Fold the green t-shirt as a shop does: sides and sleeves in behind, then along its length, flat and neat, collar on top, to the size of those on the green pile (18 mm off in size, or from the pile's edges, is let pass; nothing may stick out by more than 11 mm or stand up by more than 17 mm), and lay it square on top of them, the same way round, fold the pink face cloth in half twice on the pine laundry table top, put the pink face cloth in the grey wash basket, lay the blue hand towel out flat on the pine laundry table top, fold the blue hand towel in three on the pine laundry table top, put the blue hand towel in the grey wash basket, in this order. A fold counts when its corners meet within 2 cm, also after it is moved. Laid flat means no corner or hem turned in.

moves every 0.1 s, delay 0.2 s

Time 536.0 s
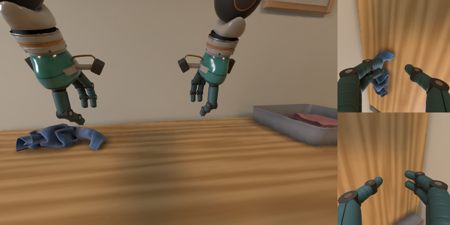C517 R524523337493588546486453587044t500469646i512530647m488530647e597449289 L444523325493588547513547413044t500531646i512470647m488470647e390450257 E491517

B500537500
B500537500
B500536500
B500536500
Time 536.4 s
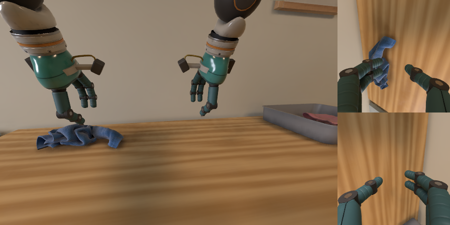C517 R524523337493588546486453587044t500469646i512530647m488530647e597449289 L444523325493588547513547413044t500531646i512470647m488470647e390450257 E491517

B501535500
B501534500
B500532500
B500531500
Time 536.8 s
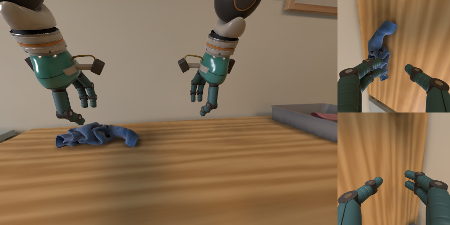C517 R524523337493588546486453587044t500469646i512530647m488530647e598449289 L444523325493588547513547413044t500531646i512470647m488470647e392450257 E491517

B500531500
B500530500
B500528500
B501527500
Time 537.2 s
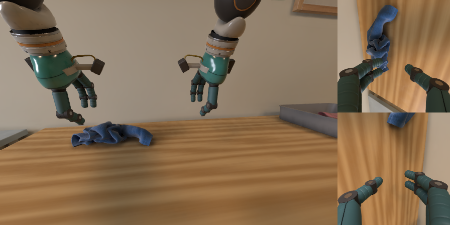C517 R524523337493588546486453587044t500469646i512530647m488530647e597449289 L444523325493588547513547413044t500531646i512470647m488470647e390450257 E491517

B501526500
B500524500
B500523500
B500522500
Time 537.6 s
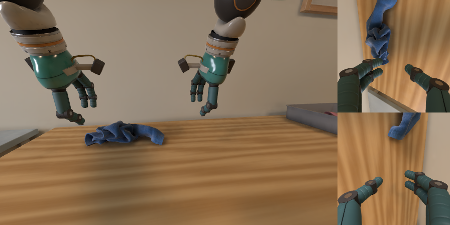C517 R524523337493588546486453587044t500469646i512530647m488530647e598449289 L444523325493588547513547413044t500531646i512470647m488470647e391450257 E491517

B500520500
B500519500
B500518500
B500516500
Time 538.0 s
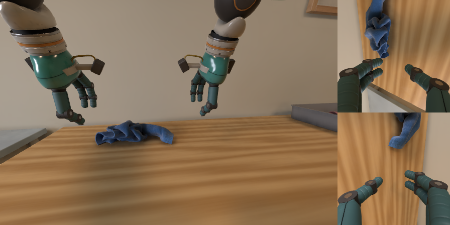C517 R524523337493588546486453587044t500469646i512530647m488530647e597449289 L444523325493588547513547413044t500531646i512470647m488470647e390450257 E491517

B500514500
B501513500
B501511500
B500510500
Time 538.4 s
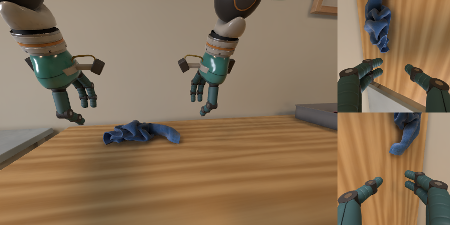C517 R524523337493588546486453587044t500469646i512530647m488530647e597449289 L444523325493588547513547413044t500531646i512470647m488470647e390450257 E491517

B500508500
B500506500
B500505500
hold
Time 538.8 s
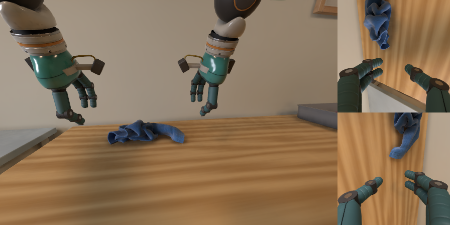C517 R524523337493588546486453587044t500469646i512530647m488530647e597449289 L444523325493588547513547413044t500531646i512470647m488470647e390450257 E491517

B500502500
hold
hold
R501500501501498500500
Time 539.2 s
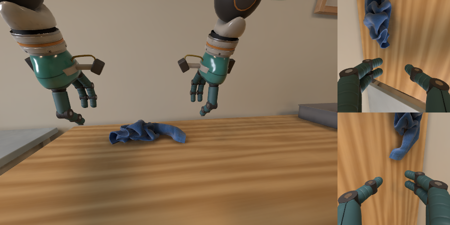C517 R524523337493588546486453587044t500469646i512530647m488530647e597449289 L444523325493588547513547413044t500531646i512470647m488470647e390450257 E491517

R502500503501495501500
R503501504502492502500
R503502506503490502500
R503503508504487502500
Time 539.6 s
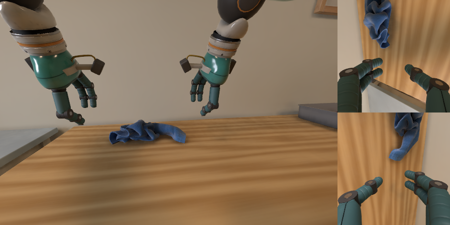C517 R524523338487587547480451585044t500469646i512530647m488530647e599449287 L444523325493588547513547413044t500531646i512470647m488470647e390450257 E491517

R503505509504485503500
R504507510504484503500
R504509510505484503500
R502510510505484503500
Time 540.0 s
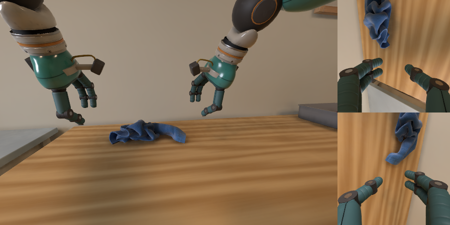C517 R525526342472583548463445575044t500469646i512530647m488530647e605452284 L444523325493588547513547413044t500531646i512470647m488470647e390450257 E491517

R501511510504483503500
R501513511504483503500
R501514511505484503500e502507500
R501514511505484503500
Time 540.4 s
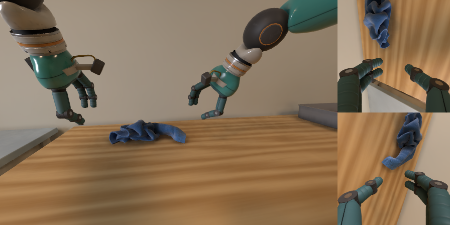C517 R525530346459579544451439562044t500469646i512530647m488530647e609457283 L444523325493588547513547413044t500531646i512470647m488470647e390450257 E491517

R500515511504483503500
R500517512505484503500
R500517513505484503500
R500518512504484502500
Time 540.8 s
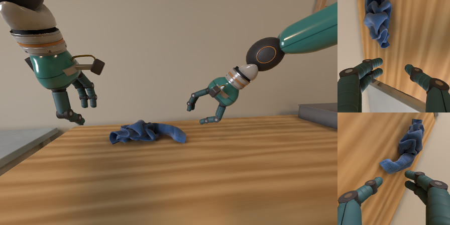C517 R525538352443573537440432542044t500469646i512530647m488530647e609462284 L444523325493588547513547413044t500531646i512470647m488470647e390450257 E491517

R499519511504484503500
R496522511504486504500
R493525511503487504500
R492525510502489504500
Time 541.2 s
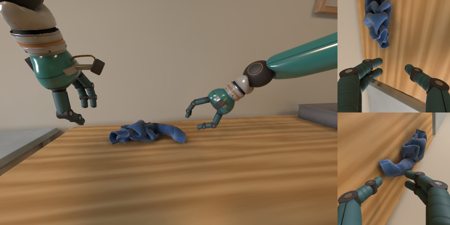C517 R524545356433569528436428527044t500469646i512530647m488530647e608480285 L444523325493588547513547413044t500531646i512470647m488470647e390450257 E491517

R493523508502491503500
R495517506501494502500
R496512504501496501500
R498506502
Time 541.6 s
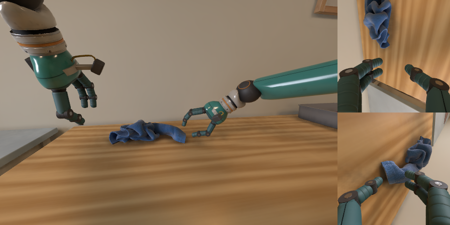C517 R521555360426565519438424516044t500469646i512530647m488530647e601494287 L444523325493588547513547413044t500531646i512470647m488470647e390450257 E491517

R499502501500499500500
hold
R500500500
R500500500
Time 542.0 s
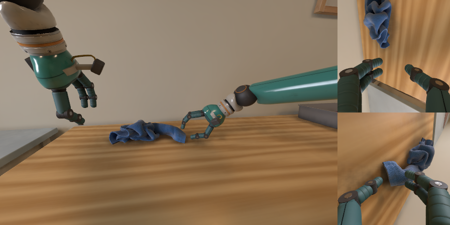C517 R520556360426564517437424515044t500469646i512530647m488530647e599495288 L444523325493588547513547413044t500531646i512470647m488470647e390450257 E491517

R498500502
R495500504e494498504
R492501505e492498505
R491501506
R489500505
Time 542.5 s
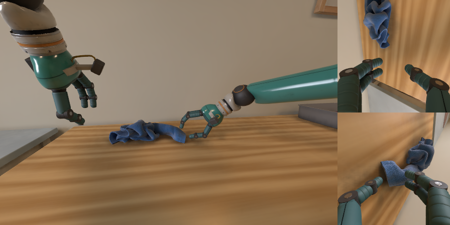C517 R518557361426564517437424515044t500469646i512530647m488530647e597495289 L444523325493588547513547413044t500531646i512470647m488470647e390450257 E491517

R489499503
R489501501
R488501501
R490500501
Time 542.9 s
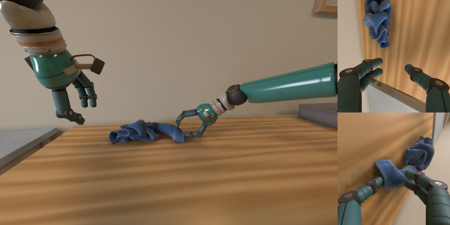C517 R513557363426564517437424515044t500469646i512530647m488530647e592495291 L444522325493588547513547413044t500531646i512470647m488470647e390450257 E491517

R492500500
R496500500
hold
hold
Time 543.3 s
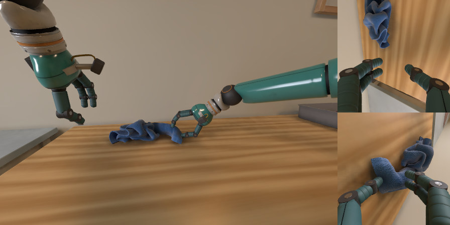C517 R510557363426564517437424515044t500469646i512530647m488530647e590496292 L444522325493588547513547413044t500531646i512470647m488470647e390450257 E491517

R501499499t500504500i500495500m500496500
Rt500505500i500494500m500495500
R501500499t500505500m500495500
R501500499t500505500i500494500m500495500
R502499499t500505500i500494500m500495500
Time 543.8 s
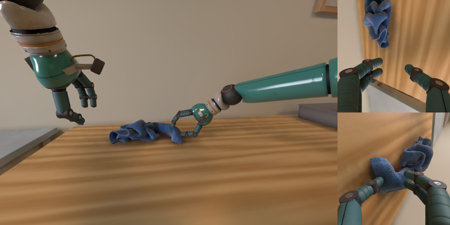C517 R510556363426565518437424515035t500473646i512525647m488526647e591495291 L444522325493588547513547413044t500531646i512470647m488470647e390450257 E491517

R502499499t500505500i500494500m500495500
R502501499t500505500i500494500m500495500
R502502500t500505500i500494500m500495500
R502503500t500505500i500494500m500495500
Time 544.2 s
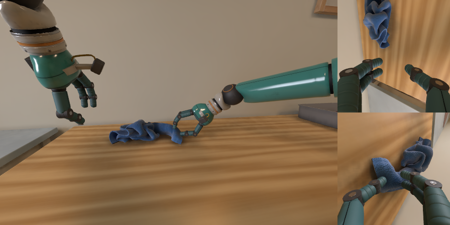C517 R511556362426564518437424515025t500478646i512519647m488521647e592495291 L444522325493588547513547413044t500531646i512470647m488470647e390450257 E491517

R502503499t500505500i500494500m500495500
R502502499t500505500i500494500m500495500
R502502500t500505500i500494500m500495500
R502503500t500505500i500494500m500495500
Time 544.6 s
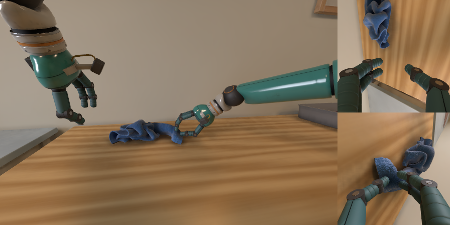C517 R512557362426564518437424515012t500484646i512512647m488515647e592496291 L444522325493588547513547413044t500531646i512470647m488470647e390450257 E491517

R502503499t500505500i500494500m500495500
R502502499t500505500i500494500m500495500
R502502500t500505500i500494499m500495500
Rt500505500i500494499m500495500
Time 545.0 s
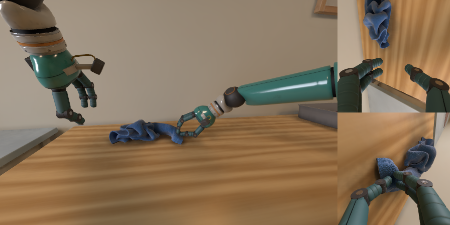C517 R513558362426564517437424515000t500490646i512506647m488510647e593497290 L444522325493588547513547413044t500531646i512470647m488470647e390450257 E491517

Rt500505500m500495500
Rt500505500m500495500
Rt500505500m500494500
Rt500506497i500494498m500496498
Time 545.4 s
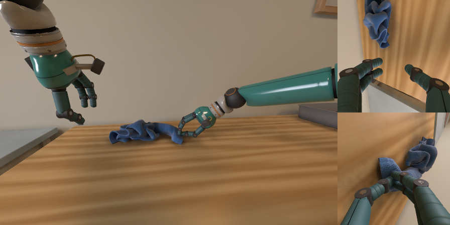C517 R513559362426564518437424515000t500494646i512503647m488505647e593497290 L444522325493588547513547413044t500531646i512470647m488470647e390450257 E491517

Rt500511494i500490496m500492496
Rt500513493i500489495m500491495
R500499500t500504496i500498497m500499498
R501497500t500486500i500514499m500515500
R503496500500500499500t500474500i500527499m500524500
R504495500500500498500t500476501m500521501
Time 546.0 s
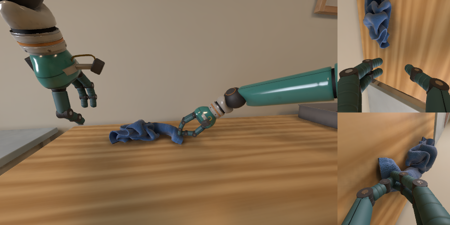C517 R513559362426564518437424515000t500496645i512503647m488503646e593497290 L444522325493588547513547413044t500531646i512470647m488470647e390450257 E491517

R505495500t500483500i500519500m500518500
R505496500500500499500i500509500
R504497500499500498500
R505497500499500498500m500502500
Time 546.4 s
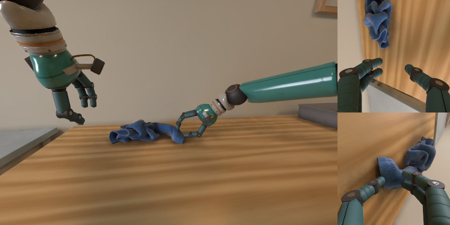C517 R515556362427566518436425515039t500471646i512528646m488526647e594494290 L444522325493588547513547413044t500531646i512470647m488470647e390450257 E491517

R506498499500500498500
R506499499500500498500
R505499500e501493501
R505500500499500499500e500494501
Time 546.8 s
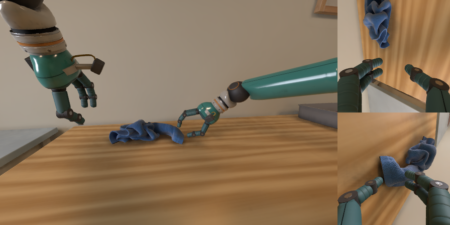C517 R518555362429568517433427516043t500469645i512530646m488530646e596492290 L444522325493588547513547413044t500531646i512470647m488470647e390450257 E491517

R504502500
R503506499
R502506500
R501504500
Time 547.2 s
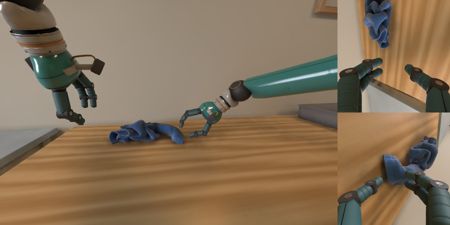C517 R519556361430569517433428516043t500469645i512530646m488530646e596492290 L444523325493588547513547413044t500531646i512470647m488470647e390450257 E491517

R500502500
hold
R500500500
hold
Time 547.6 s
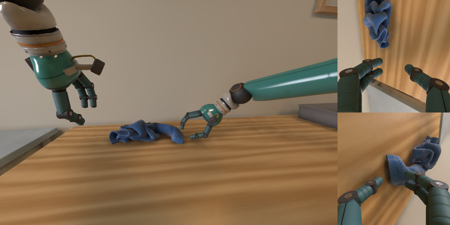C517 R520558361430569517433428516043t500469645i512530646m488530646e596493290 L444523325493588547513547413044t500531646i512470647m488470647e390450257 E491517

hold
R498501500500498499500
R497501500500496498500
R496501501500495498500
R496502501500495498500
R496502501500496499500
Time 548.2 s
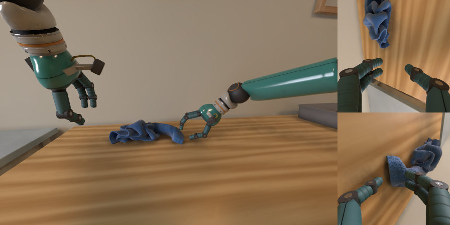C517 R519558362431571512430429512043t500469645i512530646m488530646e593493291 L444523325493588547513547413044t500531646i512470647m488470647e390450257 E491517

R497501501500496499500
hold
R499500500
hold
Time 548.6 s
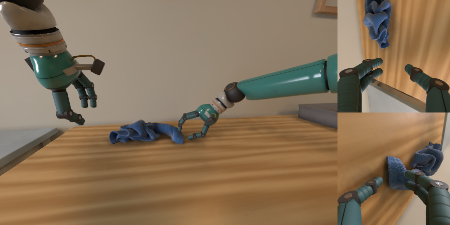C517 R517559362431572509429430509043t500469645i512530646m488530646e589494292 L444523325493588547513547413044t500531646i512470647m488470647e390450257 E491517

hold
R500499500500499501500t500491500i500509500m500509500
R499498501500499503500t500490500i500510500m500510500
R499498501500499505500t500491500
R499498500501499505500
R499498500501498504500t500496500
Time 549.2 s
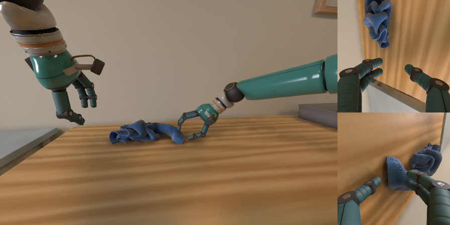C517 R517558362429569509431428508057t500463645i512537646m488537646e589495292 L444523325493588547513547413044t500531646i512470647m488470647e390450257 E491517

R498498500500498504500
R497498500500499503500t500497500
R498498500
Rt500499500
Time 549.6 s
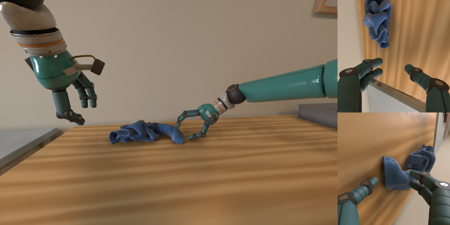C517 R516557362424565507436424506063t500459645i512539646m488539646e589497292 L444523325493588547513547413044t500531646i512470647m488470647e390450257 E491517

R500499500t500501500
hold
hold
R498500500
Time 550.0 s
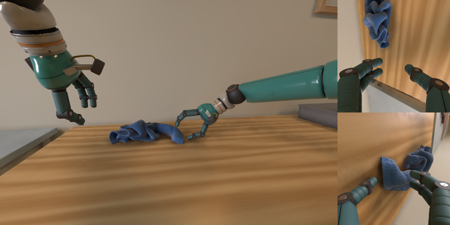C517 R516557362424564507436423506064t500458645i512539646m488539646e589497292 L444523325493588547513547413044t500531646i512470647m488470647e390450257 E491517

R496500500
R493500501
R491500501
R490500500
R490500499
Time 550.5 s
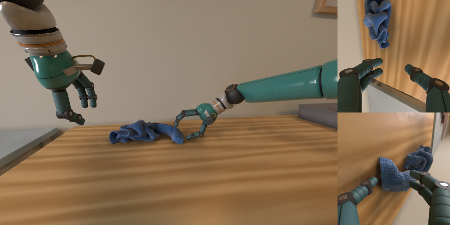C517 R513556362424564507436423506064t500458645i512539646m488539646e587497292 L444523325493588547513547413044t500531646i512470647m488470647e390450257 E491517

R490500499
R491500498
R491500498
R491500498
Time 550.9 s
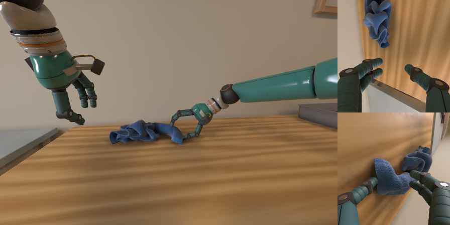C517 R509556362424564507436424506064t500458645i512539646m488539646e585497293 L444523325493588547513547413044t500531646i512470647m488470647e390450257 E491517

R492500498
R495500498
R498500499
hold
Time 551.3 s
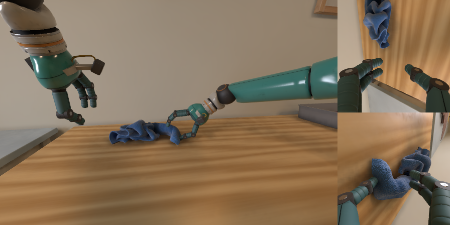C517 R506556361424564507436424506064t500458645i512539646m488539646e584497293 L444523325493588547513547413044t500531646i512470647m488470647e390450257 E491517

hold
R500500499500499498500t500505500i500495500m500495500
R500500499500498495500
R501500498499496491500t500505500e492485507
R502501498499495488500t500505500i500495500m500495500
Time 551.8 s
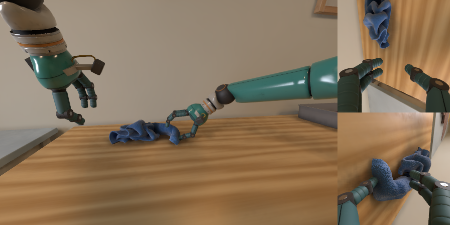C517 R506557360425566507434425505060t500460645i512538646m488538646e584496294 L444523325493588547513547413044t500531646i512470647m488470647e390450257 E491517

R501501498499495486500t500502500i500499500m500499500
R500501497500495485500t500506499i500495499m500495499
R500501497502495484500t500502500i500499500m500499500
R499502496503496484500t500507499i500495499m500495499
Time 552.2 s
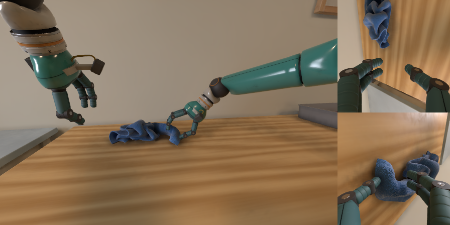C517 R506557359438579501421438501051t500465645i512534646m488534646e578489297 L444523325493588547513547413044t500531646i512470647m488470647e390450257 E491517

R498502496504497485500t500499501i500500501m500500501
R498502496505497485500
R498502496505497485500
R498503497505498485500t500499500e483484504
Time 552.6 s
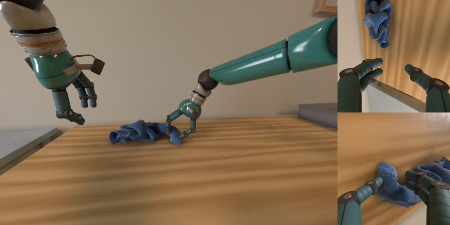C517 R507559357461592503408461492046t500468645i512531646m488531647e573482299 L444522325493588547513547413044t500531646i512470647m488470647e390450257 E491517

R498503497504498486500
R497502497504497487500
R498503498503498489500
R499501499502499493500
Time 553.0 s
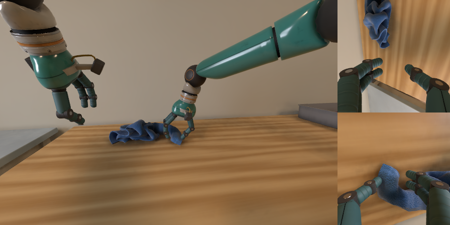C517 R506560356481598509403482486048t500467646i512532647m488532647e566476300 L444523325493588547513547413044t500531646i512470647m488470647e390450257 E491517

R499501499501499497500
R500500500
hold
hold
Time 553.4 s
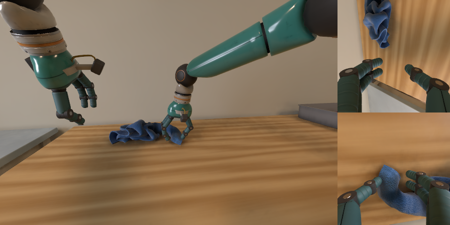C517 R506560356488599511402489484048t500467645i512532647m488532647e563476300 L444523325493588547513547413044t500531646i512470647m488470647e390450257 E491517

R500501500500501497500t500504500i500495500m500495500
R500503500501501495500t500505500
R500503500501500494500t500505500i500495500m500494500
R500503500501500495500t500505500i500494500m500494500
